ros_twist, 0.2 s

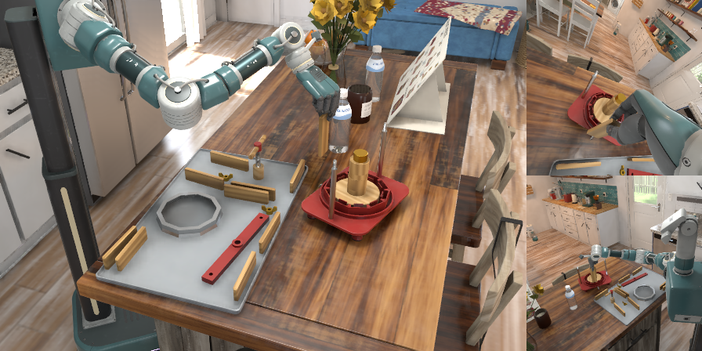R 622 -422 234, 7 3 -100, 53 -85 1, 0, tips 14 37 124, 16 57 126, 6 44 63, -10 42 56, -22 41 51. Base. Camera 79 -1581 904, 25 79 -56, 95 -31 -2

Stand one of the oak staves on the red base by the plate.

twist: {linear: {x: 0.097, y: -0.123, z: -0.078}, angular: {x: -0.03, y: 0.12, z: -1.18}}
gripper: {position: 0.000}
thumb: {thumb_x: 0.000, thumb_y: 0.000, thumb_z: 0.000}
index: {index_x: 0.000, index_y: 0.000, index_z: 0.000}
middle: {middle_x: 0.000, middle_y: 0.000, middle_z: 0.000}
ring: {ring_x: 0.000, ring_y: 0.000, ring_z: 0.000}
little: {little_x: 0.000, little_y: 0.000, little_z: 0.000}
cmd_vel: {linear: {x: 0.000, y: 0.000}, angular: {z: 0.00}}
